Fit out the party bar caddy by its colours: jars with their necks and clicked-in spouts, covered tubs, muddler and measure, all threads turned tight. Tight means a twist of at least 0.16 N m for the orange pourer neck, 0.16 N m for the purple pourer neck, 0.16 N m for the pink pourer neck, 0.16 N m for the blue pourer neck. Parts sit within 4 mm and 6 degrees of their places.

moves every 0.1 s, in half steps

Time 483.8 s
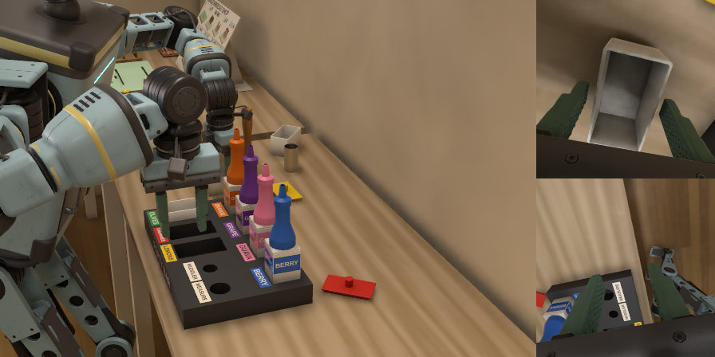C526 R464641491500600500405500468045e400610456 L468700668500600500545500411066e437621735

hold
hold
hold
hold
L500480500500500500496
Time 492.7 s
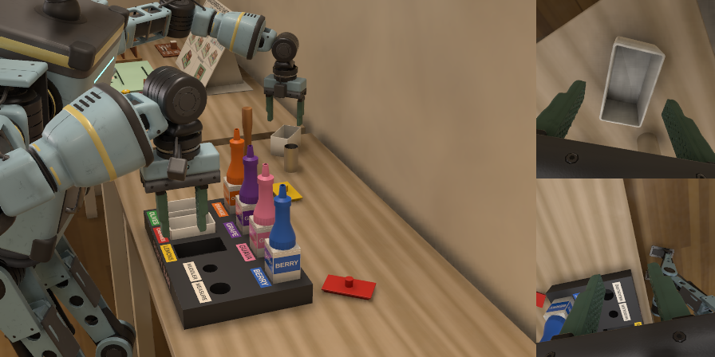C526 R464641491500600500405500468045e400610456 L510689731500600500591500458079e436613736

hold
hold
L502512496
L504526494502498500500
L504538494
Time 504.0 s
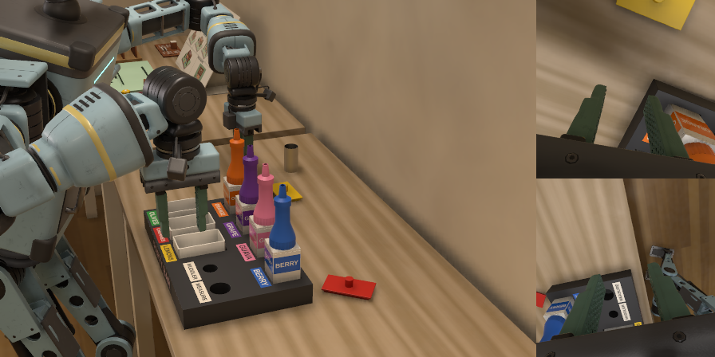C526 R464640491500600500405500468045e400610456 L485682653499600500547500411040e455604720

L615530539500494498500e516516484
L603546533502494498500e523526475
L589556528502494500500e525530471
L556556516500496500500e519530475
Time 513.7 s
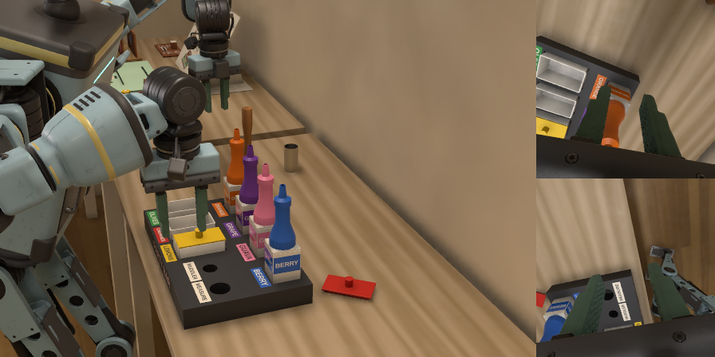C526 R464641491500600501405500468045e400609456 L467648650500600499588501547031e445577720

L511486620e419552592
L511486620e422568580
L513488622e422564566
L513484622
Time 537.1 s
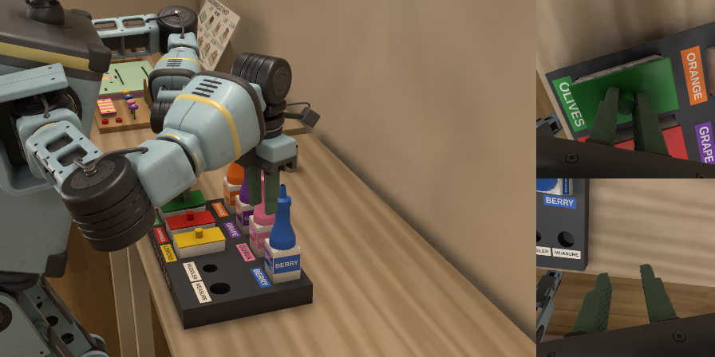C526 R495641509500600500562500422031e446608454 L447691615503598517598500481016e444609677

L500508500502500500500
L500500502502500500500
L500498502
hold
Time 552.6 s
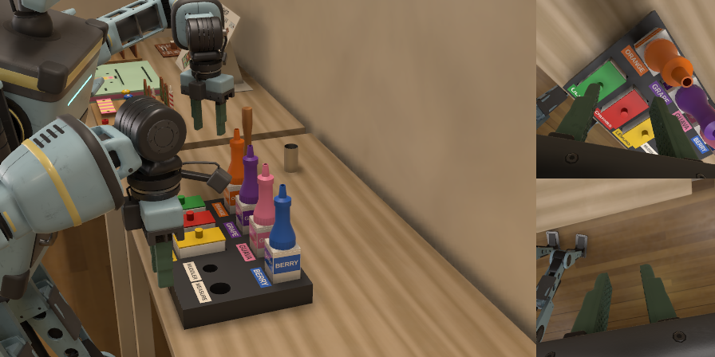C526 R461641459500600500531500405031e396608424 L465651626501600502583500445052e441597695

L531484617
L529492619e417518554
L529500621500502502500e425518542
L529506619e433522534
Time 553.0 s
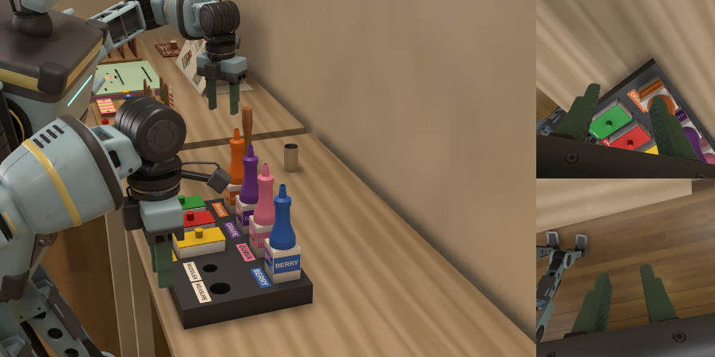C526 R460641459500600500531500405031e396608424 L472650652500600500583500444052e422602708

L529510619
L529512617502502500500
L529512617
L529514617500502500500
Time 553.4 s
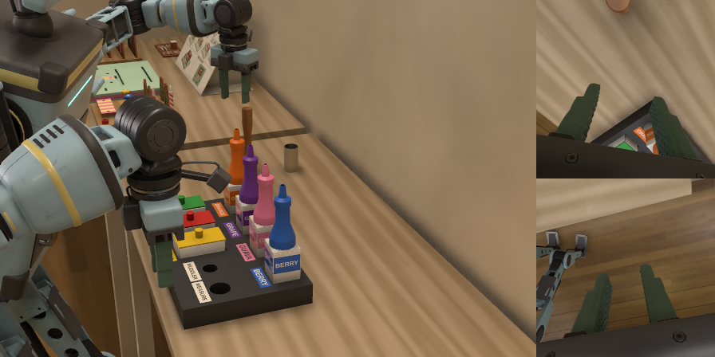C526 R461640459500600500531500405031e396608424 L477652674500600500582500443052e411607712

L529518613
L527522603500502500500
L520528571
L511532538
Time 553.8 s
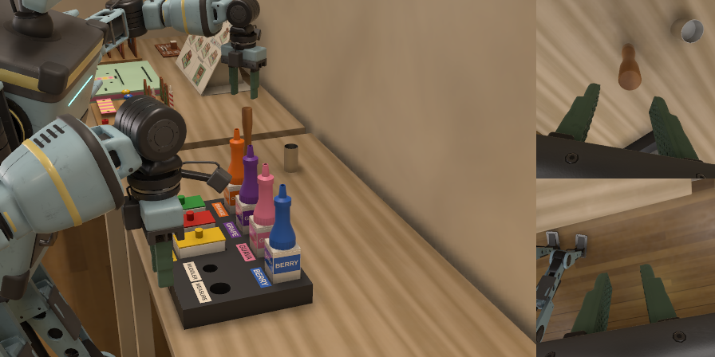C526 R461640459500600500531500405031e396608424 L483658696500600499581500442052e408609713

L506520514
L502506502
hold
hold
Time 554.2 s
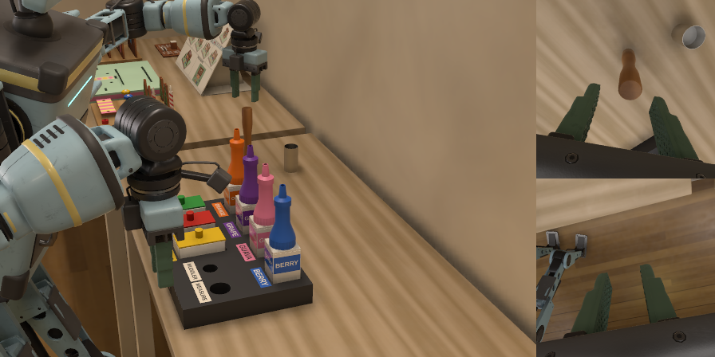C526 R461641459500600500531500405031e396608424 L483659697500600500581500442052e408609713

hold
hold
L504516496
L508534494
L506550494
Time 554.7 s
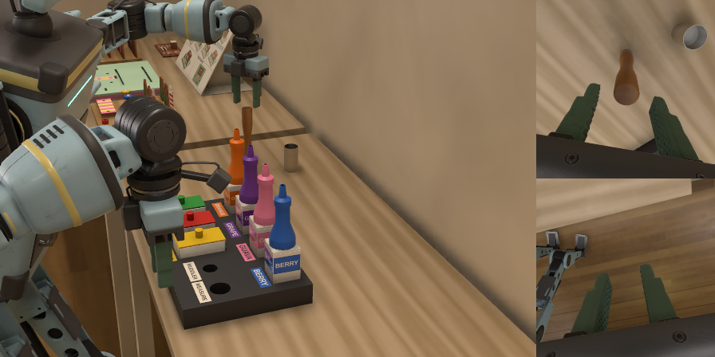C526 R461641459500600500531500405031e396608424 L484664696500600500581500442052e409610713

L504560496502500500500e504502500
L502552500
L502532500
L500516500
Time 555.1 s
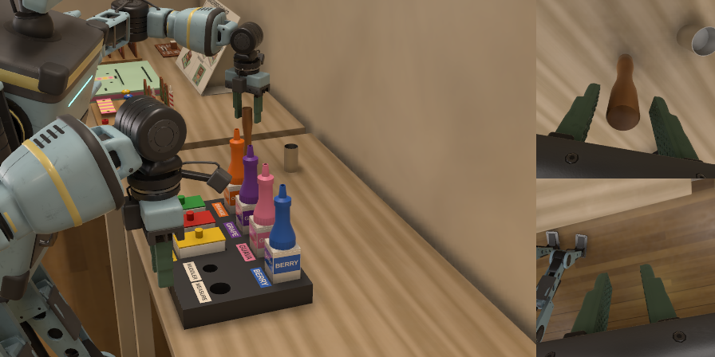C526 R461640459500600500531500405031e396608424 L485674696500600500581500442052e410610713

L500506500
hold
L500500500500500500471
hold
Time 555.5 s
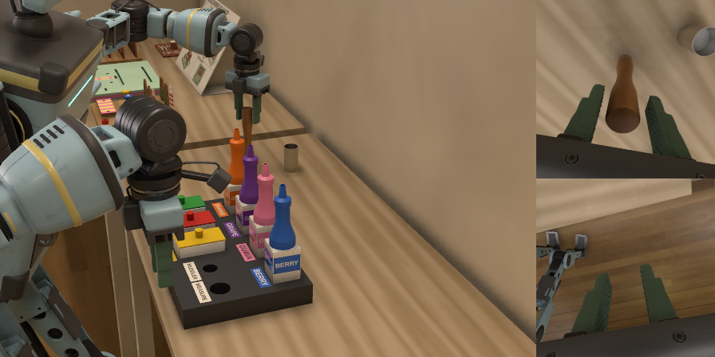C526 R461641459500600500531500405031e396608424 L485674696500600500581500442036e410611713

hold
hold
hold
hold
L498482494500500500495
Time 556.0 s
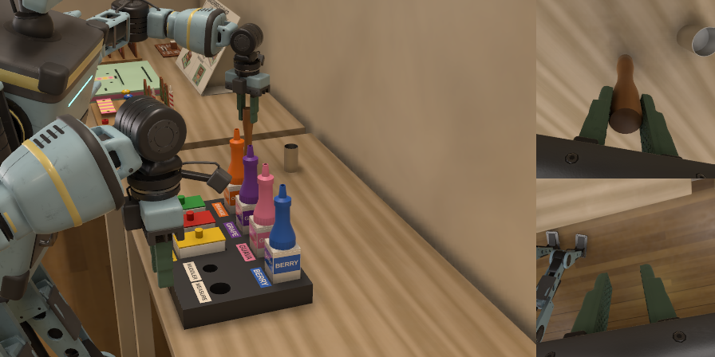C526 R461641459500600500531500405031e396608424 L484674696500600500581500442027e410611713

L493464482
L481456451500502500500
L470456419
L463460399500502500500
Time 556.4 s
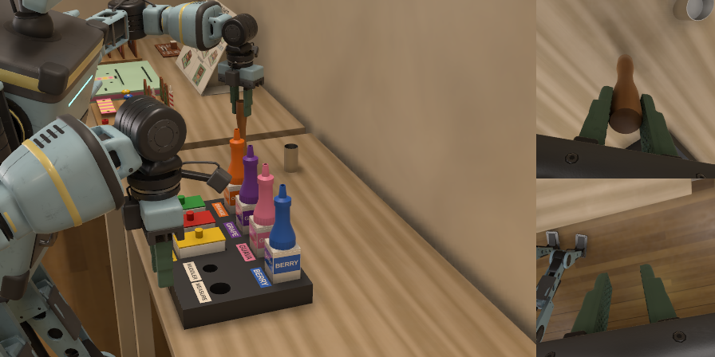C526 R460641459500600500531500405031e396608424 L480665683500600501581500441027e409610713

L459468391498502500500
L457472389498502500500
L457472387498502502500e530482491
L459470385498504502500e546476483
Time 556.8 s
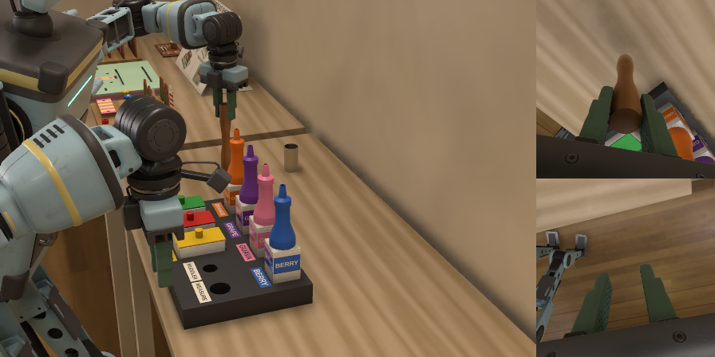C526 R460640459500600500531500405031e396608424 L470658659500600500580500439027e413607712

L461470385e557476476
L465474385500502500500e567472470
L469476383500502500500e579464458
L475476381498502500500
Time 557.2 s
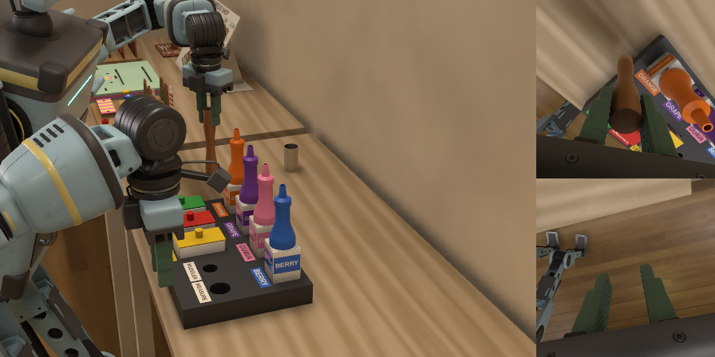C526 R461640459501600500531500405031e396608424 L462652634500600501578500438027e427601705

L481482376498502500500
L488486374498504500500
L496486374e593464401
L505490376498502502500e583464394
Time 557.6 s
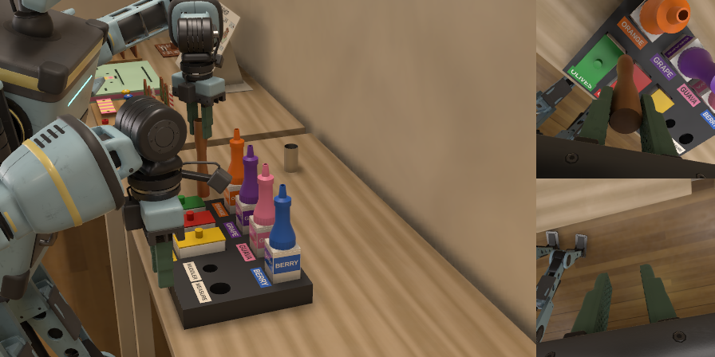C526 R461641459500600500531500405031e396608424 L460649608500600500577500436027e448593687

L511494378498502500500
L513496378
L515500376498504500500
L515502376e542492375
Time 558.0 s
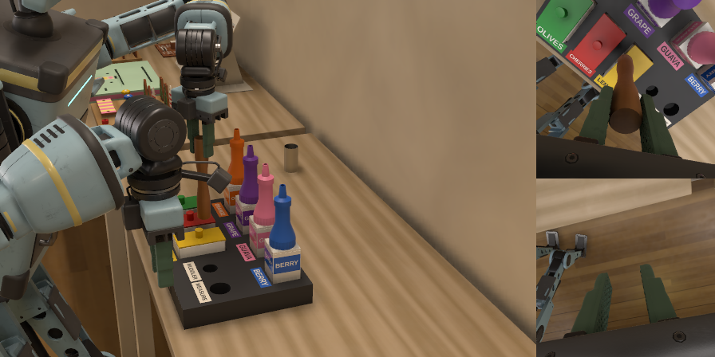C526 R461641459500600500531500405031e396608424 L463649581499600500576501435027e463590661

L515508380500502500500e531492379
L515520390500502498500
L513536404498502498500
L508544438498502498500
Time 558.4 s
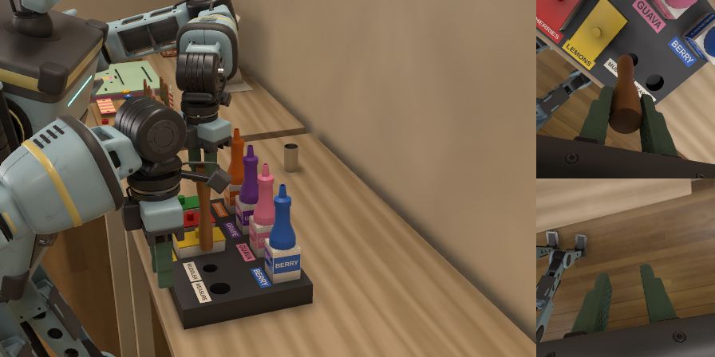C526 R461641459500600500531500405031e396608424 L465654558499600500575501434027e468591637

L505542476
L504526496
L502510500
hold
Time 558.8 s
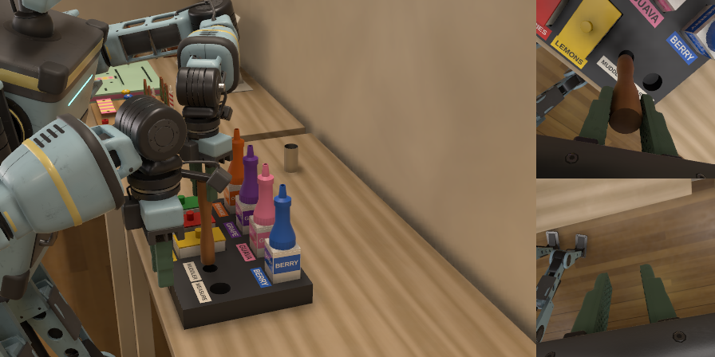C526 R461640459500600500531500405031e396608424 L466659557500600500575500434027e469595633

hold
hold
L504502502
L506506504
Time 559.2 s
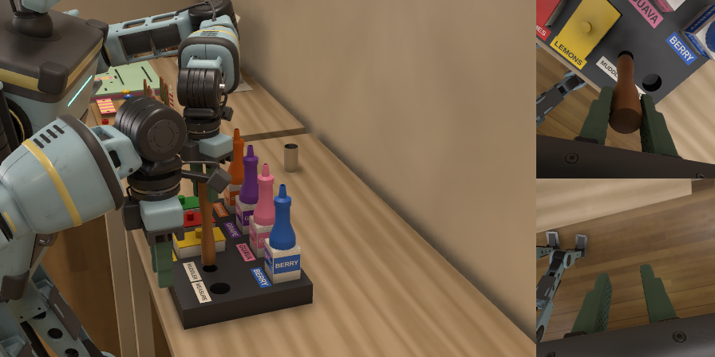C526 R461641459500600500531500405031e396608424 L466660557500600500575500433027e469595633

L504510502
L502510500
L500510500
L500512500
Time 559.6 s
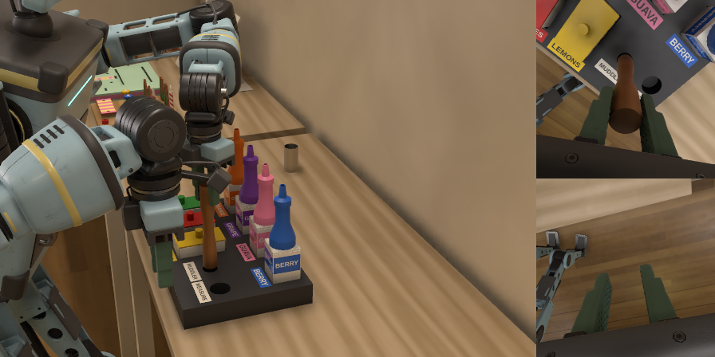C526 R461641459500600500531500405031e396608424 L467662557500600500575500433027e470596633

L500512500
L500510500e500500498
L500510500e500498498
L500510500
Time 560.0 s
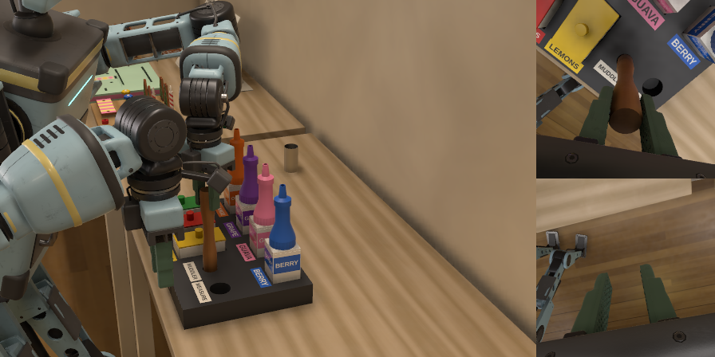C526 R461641459500600500531500405031e396608424 L467664557500600500575500433027e470597633

hold
hold
hold
L500514500
L500526500
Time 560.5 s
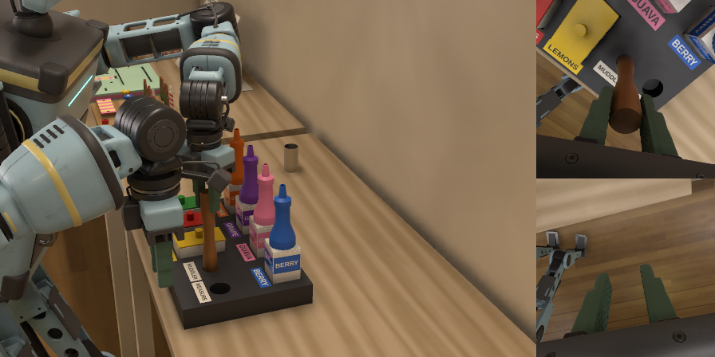C526 R460640459500600500531500405031e396608424 L467666557500600500575500433027e470598633

L500532500
L500528500
L500518500
L500506500500500500515
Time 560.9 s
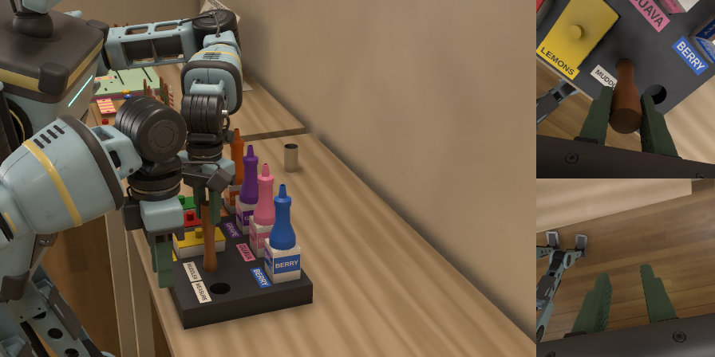C526 R461641459500600500531500405031e396608424 L467672557500600500575500433027e471601633

hold
hold
hold
hold
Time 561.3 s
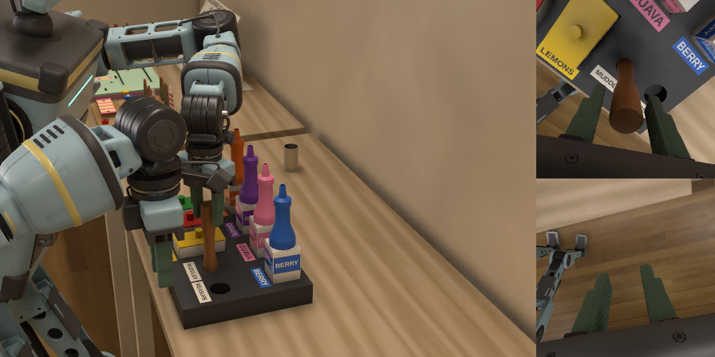C526 R461641459500600500531500405031e396608424 L467672557500600500575500433042e471601633

hold
hold
hold
L500496500
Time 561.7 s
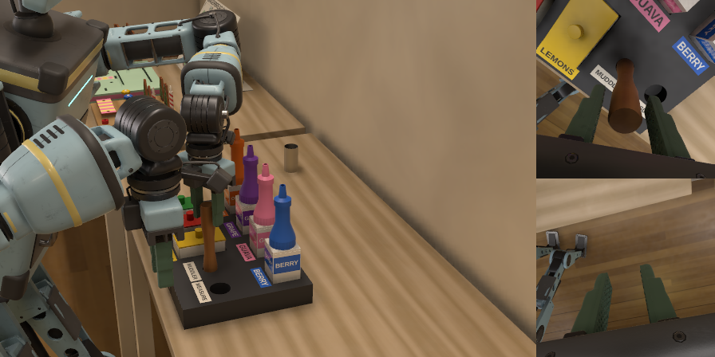C526 R461641459500600500531500405031e396608424 L467672557500600500575500433042e471601633

L500480500
L500458502
L500426506e492456510
L502400512e489444518
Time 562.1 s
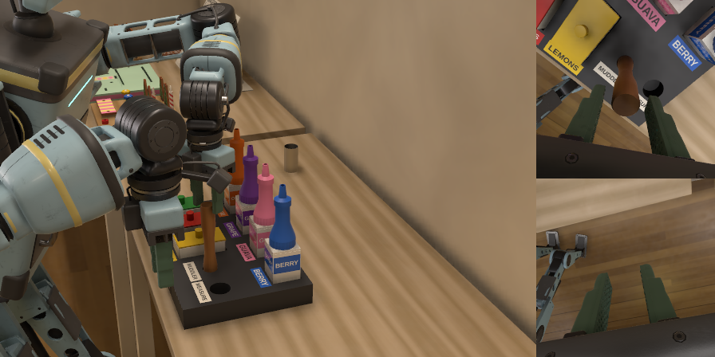C526 R461641459500600500531500405031e396608424 L467663558500600500575500433042e470596634

L509390528500502500500e485444534
L515394548500502502520e481448553
L524412573
L531434593
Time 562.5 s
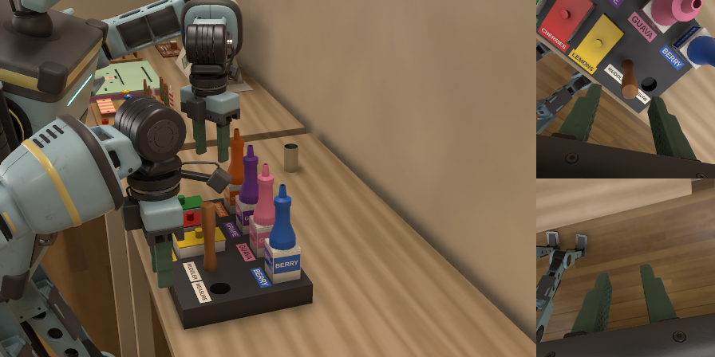C526 R460641459500600500531500405031e396608424 L470640568500600500574500433056e466585645

L535452605500502500500
L537464611e469496595
L537472615e463500595
L537478615e462508585
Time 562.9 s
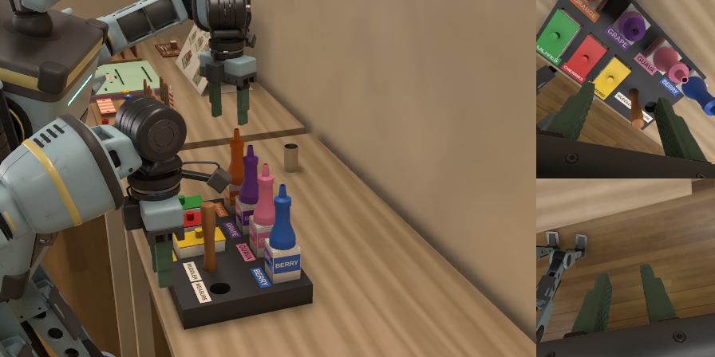C526 R461641459500600500531500405031e396608424 L478631592500600499573499432062e459585666

L537494615502502502500e462520581
L537508615e460524575
L537526613e458532573
L537536613e458532565
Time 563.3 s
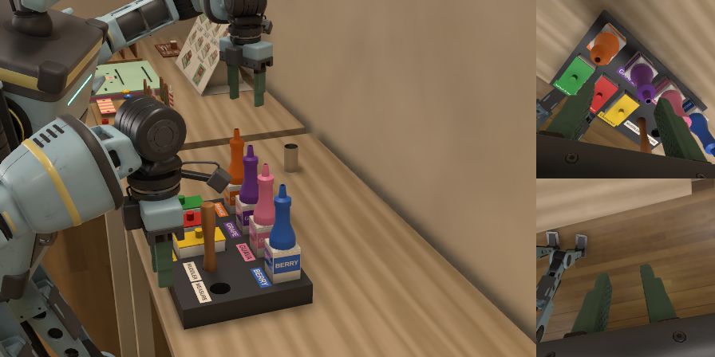C526 R461640459501600500531500405031e396608424 L486633617499600499573500431062e450590684

L535542611502502500500
L535544609
L535546607
L535548607500502500500
